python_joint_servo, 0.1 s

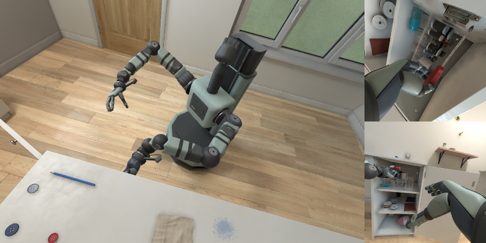R joints 144 60 26 105 -13 -19 -29, 549 -181 634, 11 79 -60, 88 20 43, 81, tips 13 -10 103, 18 89 104, 3 90 105, -11 90 102. L joints 102 26 86 81 51 74 134, 708 211 687, 76 30 58, -49 -31 81, 17, tips 11 -24 104, 20 -52 105, 5 -53 105, -8 -32 49. Torso joints 213. Camera 716 445 1333, -46 -43 -78, -80 57 17
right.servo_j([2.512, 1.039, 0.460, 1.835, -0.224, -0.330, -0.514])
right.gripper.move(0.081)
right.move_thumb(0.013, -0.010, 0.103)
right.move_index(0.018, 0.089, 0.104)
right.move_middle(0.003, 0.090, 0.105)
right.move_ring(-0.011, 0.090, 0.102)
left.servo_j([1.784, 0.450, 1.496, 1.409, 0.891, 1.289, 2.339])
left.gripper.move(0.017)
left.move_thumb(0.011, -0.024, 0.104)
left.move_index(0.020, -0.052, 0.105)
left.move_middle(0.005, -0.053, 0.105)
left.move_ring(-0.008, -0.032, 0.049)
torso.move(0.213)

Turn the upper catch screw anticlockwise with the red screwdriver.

left.servo_j([1.711, 0.377, 1.866, 1.257, 1.258, 1.201, 2.409])
left.gripper.move(0.002)
left.move_thumb(0.015, -0.055, 0.090)
left.move_index(0.018, -0.037, 0.099)
left.move_middle(0.004, -0.037, 0.097)
left.move_ring(-0.008, -0.031, 0.049)
